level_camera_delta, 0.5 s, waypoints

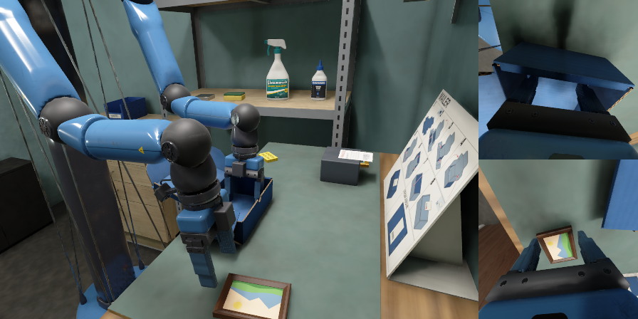R -56 365 401, 14 99 -5, 35 0 94, 74. L -9 414 692, -7 99 -16, 92 0 -40, 74. Base. Camera 1320, -2 39 92, 100 5 0

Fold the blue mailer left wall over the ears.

R441503532507506516500 L499510501501499499501 B500500500
